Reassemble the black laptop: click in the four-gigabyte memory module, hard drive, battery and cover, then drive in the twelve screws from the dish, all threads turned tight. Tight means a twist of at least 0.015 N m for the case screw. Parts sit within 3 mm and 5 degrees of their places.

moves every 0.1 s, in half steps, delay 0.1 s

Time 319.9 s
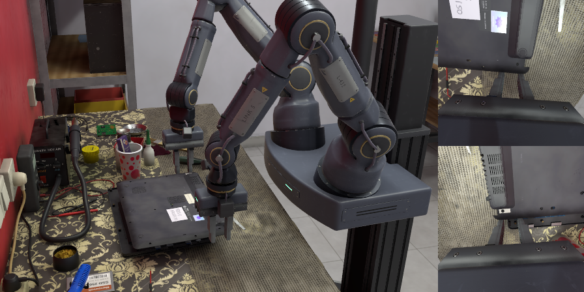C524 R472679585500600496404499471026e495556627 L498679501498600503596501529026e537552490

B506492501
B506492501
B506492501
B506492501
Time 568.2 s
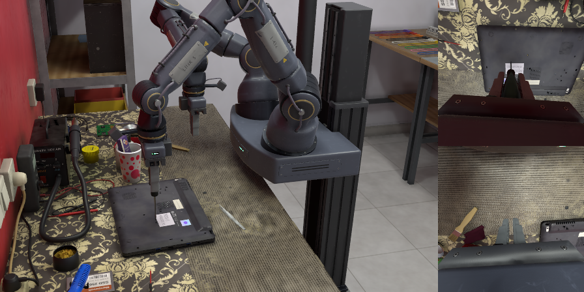C524 R480664623500600500529500404007e455583693 L459661529500600500477500597026e510548556

hold
L500500502
L500502502
L500504500
L502502500
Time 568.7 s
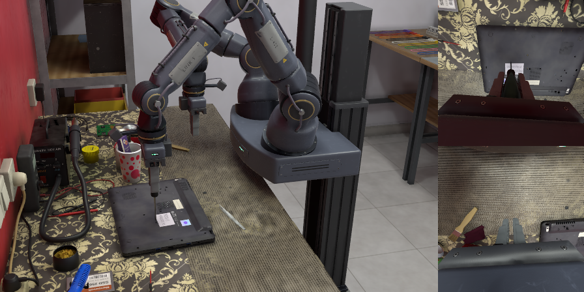C524 R480664623500600500529500404007e455583693 L459661529500600500477500597026e509549556

hold
hold
hold
hold
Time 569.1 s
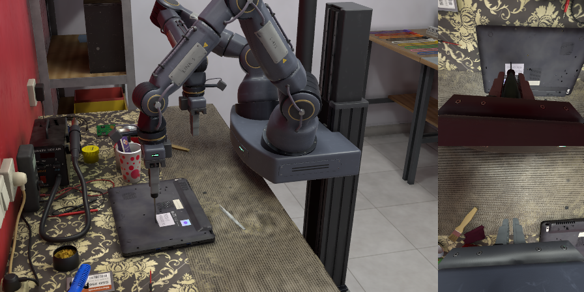C524 R480664623500600500529500404007e455583693 L459662529500600500477500597026e509549556

L502486502
L499476504
L482478523
L462488543e476506528
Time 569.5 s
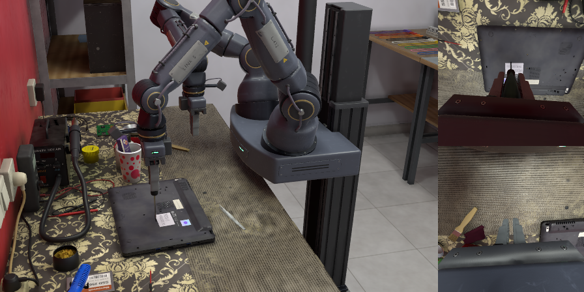C524 R480664623500600500529500404007e455583693 L458659529500600500477500597026e510548557

L458494552
L465496544
L482496525
hold
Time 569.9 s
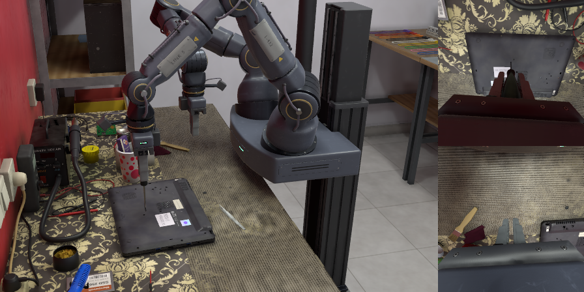C524 R480664623500600500529500404007e455583693 L450658539500600500477500597026e506549562

hold
hold
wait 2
L500498500
hold
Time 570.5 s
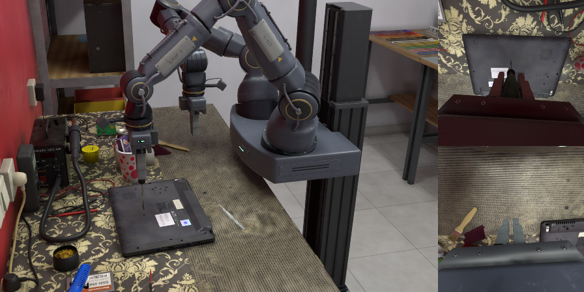C524 R480664623500600500529500404007e455583693 L450657539500600500477500597026e506549562

hold
hold
L502508500
L500516500
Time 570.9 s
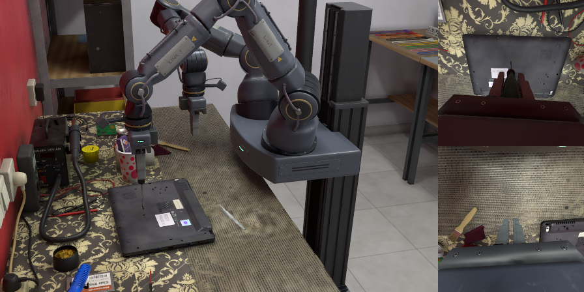C524 R480664623500600500529500404007e455583693 L449658539500600500477500597026e506549562

L500516500
L500508502
L502504502
L502502502
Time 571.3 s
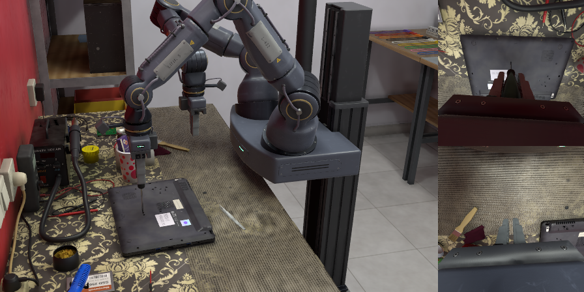C524 R480664623500600500529500404007e455583693 L449661539500600500477500597026e504551562

hold
L502500500
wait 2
L502498502
L502500502
hold
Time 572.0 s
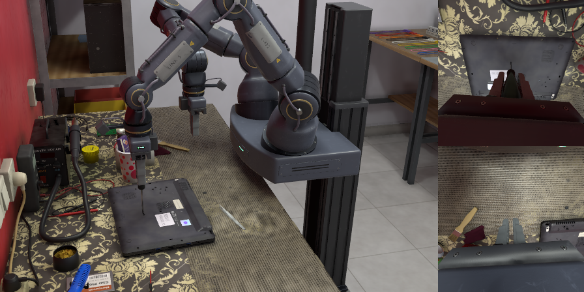C524 R480664623500600500529500404007e455583693 L449661539500600500477500597026e504551562

L502502502
L502502502
L502502500
hold
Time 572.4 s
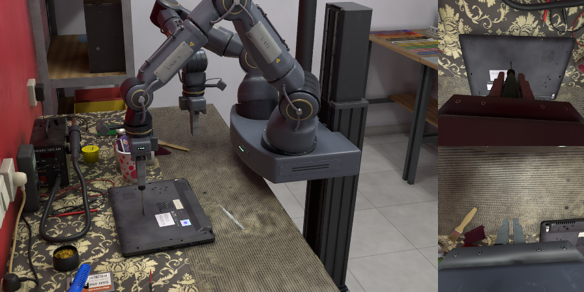C524 R480664623500600500529500404007e455583693 L449662539500600500477500597026e504551562

hold
hold
hold
L500500502
L500502502
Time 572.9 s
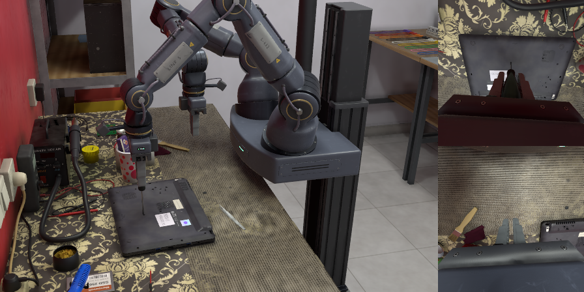C524 R480664623500600500529500404007e455583693 L449662539500600500477500597026e504551562

hold
L502500500
hold
hold
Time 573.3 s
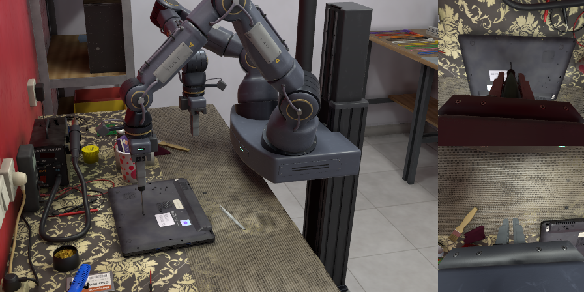C524 R480664623500600500529500404007e455583693 L449663539500600500477500597026e503551562

L502480500
L502462500
L502470502
L502488502
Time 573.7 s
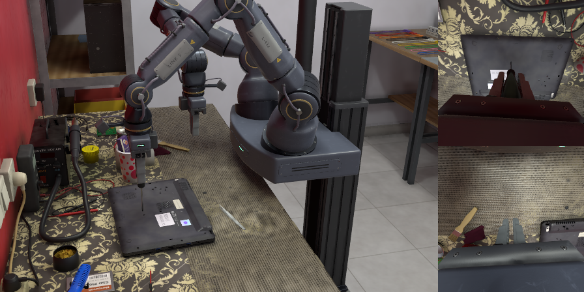C524 R480664623500600500529500404007e455583693 L449658539499600500477500597026e506549562

L502498500
L502498500
R500500498500504500505 L502496500
R496504487500524500500 L502484502
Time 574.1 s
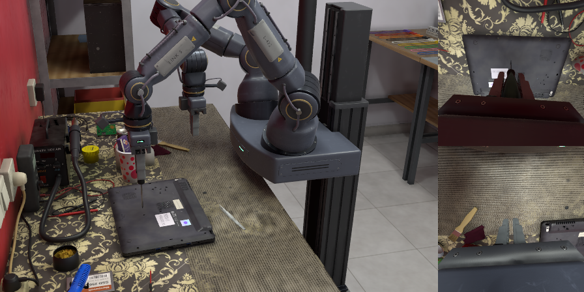C524 R480664623500600500529500404007e455583693 L449658539500600500477500597026e506549562

R490508473500548500500 L504468499
R486510466500562502500e492504465 L512448486500496500500
R486512462500568502500e493504459 L522438472500488500500
R485514460500570500497e495500460 L531456465500476500500
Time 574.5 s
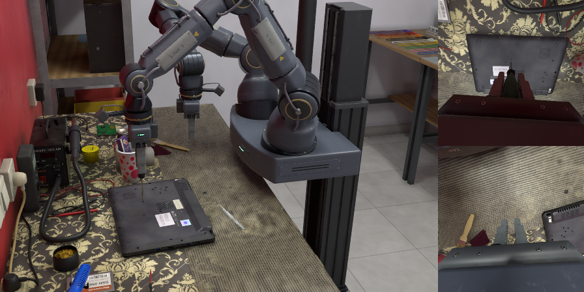C524 R478666618500600500499500400012e454582688 L450651538500600500476500597026e510547562

R483512460500572500500e497500460 L534482458500466500500
R483512460500572500500e497502460 L533498456500462500500
R483512460498570500500e498502462 L534500458500462500500
R483512460498572502500e498502462 L534498458500462500500
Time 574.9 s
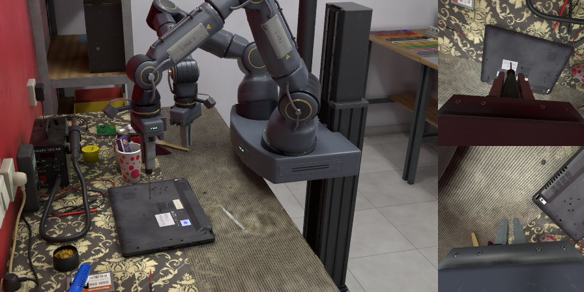C524 R474669608501600500443501418009e453583677 L457646528500600500452500588026e516544559

R483512460500572502500e499504460 L533498456500462500500
R486512462500570500500 L534498458500462500500
R486512464500570500500 L534498460500462500500
R484512464500570500500 L534498460500464500500
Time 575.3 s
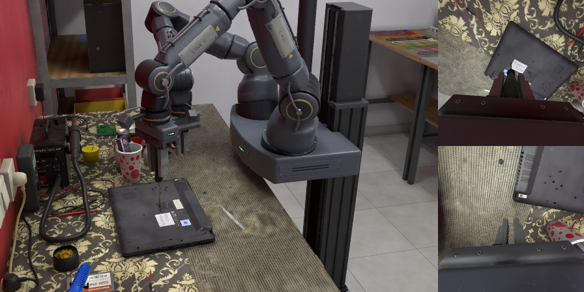C524 R470672599500600500409500458009e454583668 L464646518500600500429500570026e518544557

R484514462498572500500e502508463 L536498458500462498500
R486512464498570500500e501510467 L534498458500462500500
R486512466500570500500e504508463 L532498458498464500500
R486512466500570500500e506506463 L534498458500464500500
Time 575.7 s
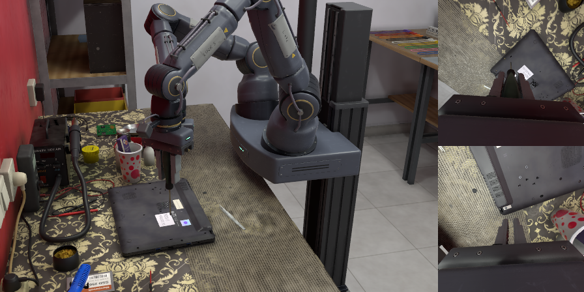C524 R466675591500600500401500510009e454584660 L471646509500600500412500547026e518544555

R484512466500572502500e506506464 L534498458500462500500
R484512466500570502500e506508464 L534498458500462500500
R486512466500570500500 L532498460500462500500
R486512466498570500500 L534498460498462500500
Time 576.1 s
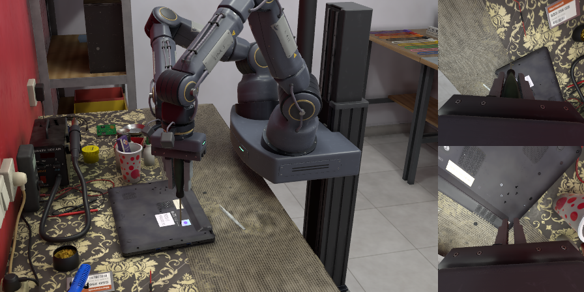C524 R463678583500600501420500559009e456586652 L478646499500600500402500520026e518545552

R486514466498570500500 L534496458498462500500
R488518474500556500500 L534496458500462500500
R491522481500540500500e502520475 L532498460500464500500
R496516490500522502500e498516490 L529498465500468500500
